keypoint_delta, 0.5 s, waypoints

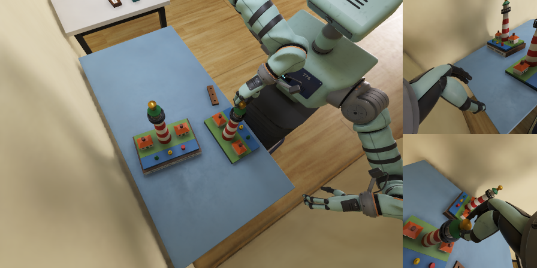R 163 520 332, 0 100 0, -94 0 -33, 15, tips 11 19 104, 13 56 105, 5 37 60. L 400 599 52, -17 90 40, 92 0 40, 59, tips 12 -4 104, 18 -76 105, 4 -75 105. Base. Camera 819, 4 92 39, 100 -5 0

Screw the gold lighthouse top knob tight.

R500500500505500504496500497t502497500i500505500m500500502 L500500500505500501497500498t500500500i500500500m500500500 B500500500
